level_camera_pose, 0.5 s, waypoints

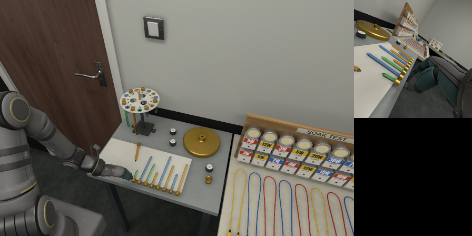R -192 784 472, 32 93 17, 92 -26 -29, 11, tips 12 23 104, 13 57 105, 6 36 62. Base. Camera 847, 1 69 72, 100 -1 0
R452696368532593517592474471011t500500500i500500500m500500500 B500500500

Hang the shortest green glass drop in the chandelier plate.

R456705370532575557595474481011t500501500i500499500
